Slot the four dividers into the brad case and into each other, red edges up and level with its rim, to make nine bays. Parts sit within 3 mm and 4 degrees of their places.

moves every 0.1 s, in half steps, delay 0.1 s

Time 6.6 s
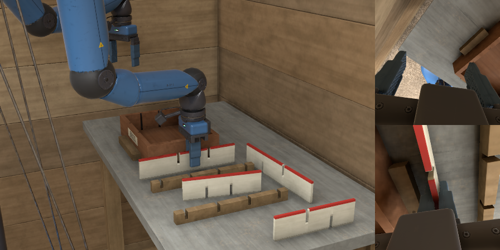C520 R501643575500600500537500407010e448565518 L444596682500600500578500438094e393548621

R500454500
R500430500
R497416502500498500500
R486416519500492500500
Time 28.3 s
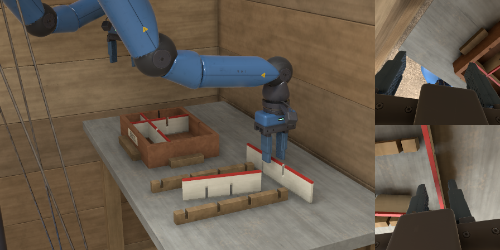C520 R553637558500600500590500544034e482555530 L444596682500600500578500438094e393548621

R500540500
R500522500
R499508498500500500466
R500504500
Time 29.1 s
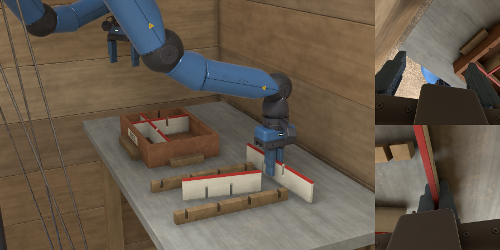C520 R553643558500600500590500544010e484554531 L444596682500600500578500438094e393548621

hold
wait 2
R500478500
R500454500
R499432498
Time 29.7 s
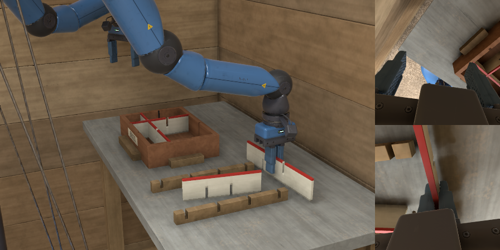C520 R553638558500600500590500544010e482555530 L444596682500600500578500438094e393548621

R496418501
R483416514
R469426533
R449458552
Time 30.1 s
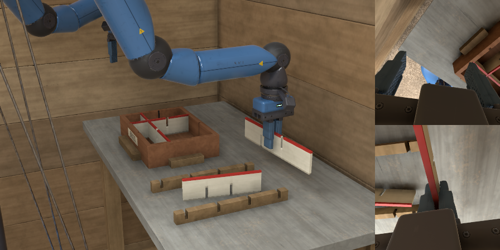C520 R550621561500600500590500544010e476558529 L444596682500600500578500438094e393548621

R433488568500502500500
R427502574500504500500
R427502574
R429504573501502502500
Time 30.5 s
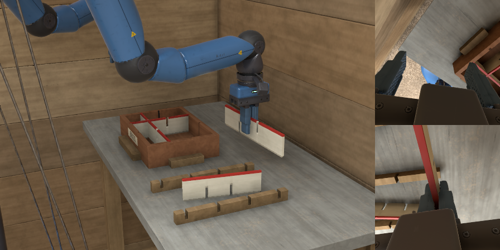C520 R534619577501600500591500542010e468560532 L444596682500600500578500438094e393548621

R429504573
R428504571501502502500
R428502571500504500500
R429502573
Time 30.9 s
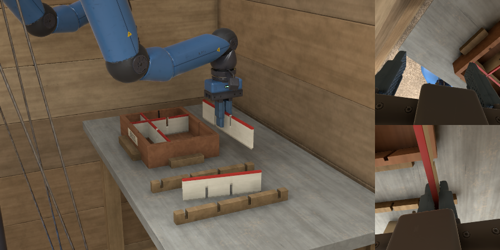C520 R518620593500600500591500540010e463560535 L444596682500600500578500438094e393548621

R430502575501502502500
R429502573
R429502573503502501500
R429502573
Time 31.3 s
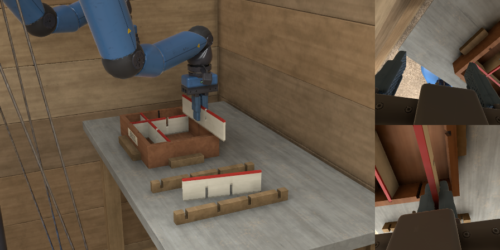C520 R501621612500600500592500539010e461559542 L444596682500600500578500438094e393548621

R429502570500502500500
R433500568500502500500
R438502562501502502500
R457512544501502502500
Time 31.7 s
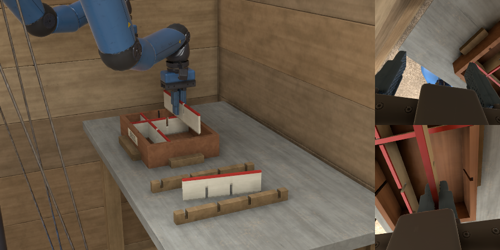C520 R488622625500600500593500538010e459556551 L444596682500600500578500438094e393548621

R478518525
R491512508
hold
hold
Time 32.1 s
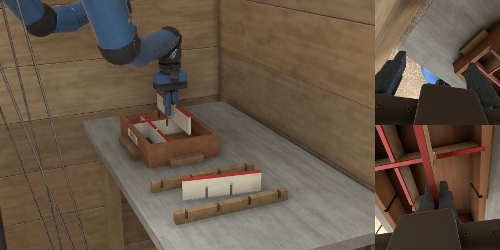C520 R485624629500600500593500537010e458555554 L444596682500600500578500438094e393548621

hold
R502508499
R501518497
R501522497
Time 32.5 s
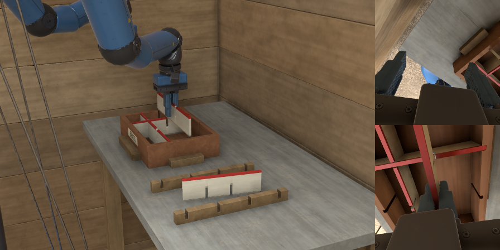C520 R485627628500600500593500537010e458555554 L444596682500600500578500438094e393548621

R500524500
R500526500
R500528500
R499530498
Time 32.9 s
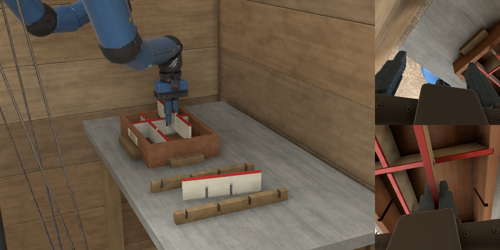C520 R485633628500600500593500537010e459554555 L444596682500600500578500438094e393548621

R500530500
R500530500
R500530500
R500522500
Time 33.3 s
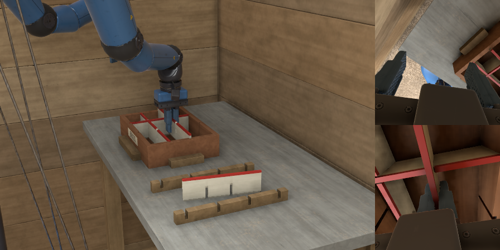C520 R485640628500600500593500537010e460553558 L444596682500600500578500438094e393548621

R500512500
hold
R499504498
hold
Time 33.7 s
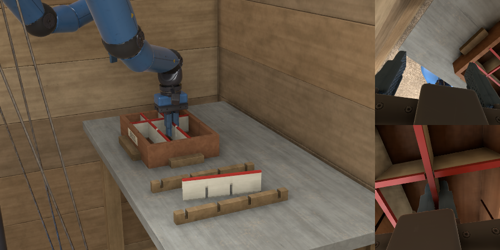C520 R485641629500600500593500537010e460552559 L444596682500600500578500438094e393548621

hold
R499504498500500500510
R499504498500500500506
hold
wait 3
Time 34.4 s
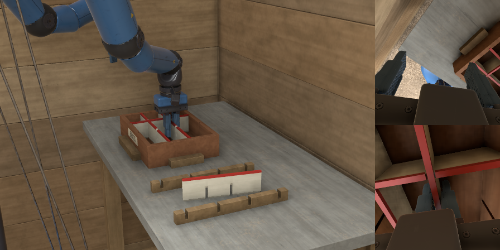C520 R485642628500600500593500537016e460552559 L444596682500600500578500438094e393549621

R500486500500500500518
R500466500
R501444497
R501424497500502500500
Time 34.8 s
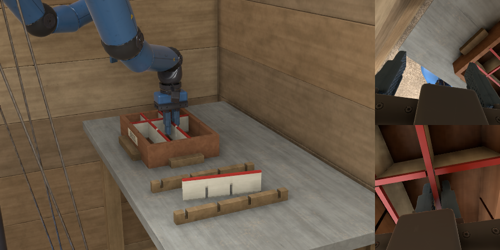C520 R485636629500600500593500537025e459554556 L444596682500600500578500438094e393548621

R506428481500510500500
R514452454500524500500
R520476438500534500500
R521492432498536501500
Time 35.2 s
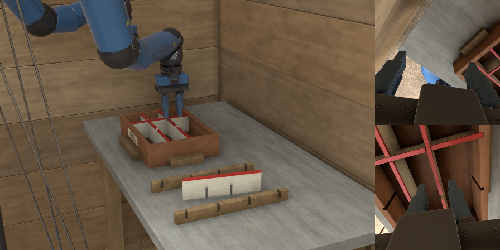C520 R487623622500600501597499525034e457558546 L444596682500600500578500438094e393548621

R523500431498536501500
R523502431500536500500
R523502431500536500500
R521500432499536498500
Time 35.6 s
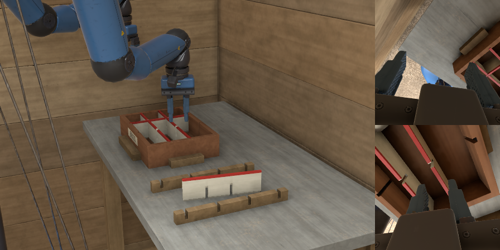C520 R492623607500600501600500497034e455562534 L444596682500600500578500438094e393548621

R522500434497536499500
R522502434498536501500
R522502434500536500500
R521500432500536500500
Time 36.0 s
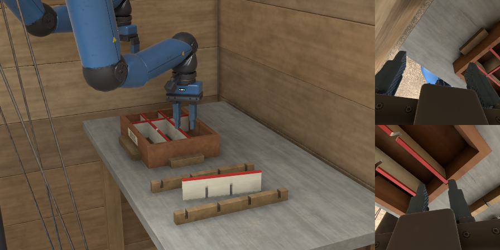C520 R497623592500600500595500470034e451564524 L444596682500600500578500438094e393548621

R521500432500534500500
R522500434499534498500
R522500434499536498500
R522500434500536500500
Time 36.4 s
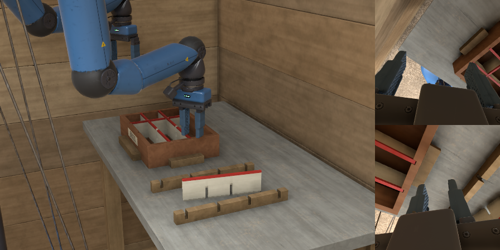C520 R502623576500600500583500445034e446565517 L444596682500600500578500438094e393548621

R522500434498536501500
R524500433497536499500
R523500431499536498500
R522500434500534500500
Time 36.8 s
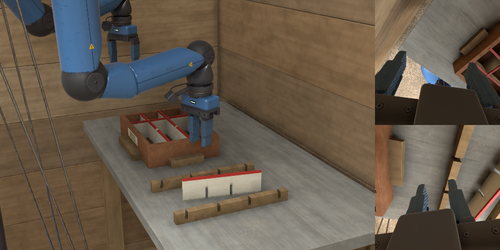C520 R507623561500600500565500424034e442565513 L444596682500600500578500438094e393548621

R521500432500534500500
R522500434499536498500
R521502435497536499500
R520500438498534501500
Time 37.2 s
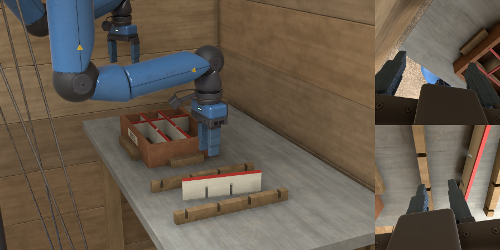C520 R512624546500600500541500409034e439564513 L444596682500600500578500438094e393548621

R518500449500526500500
R512500468499516498500
R505500479499510498500
R504498485500508500500
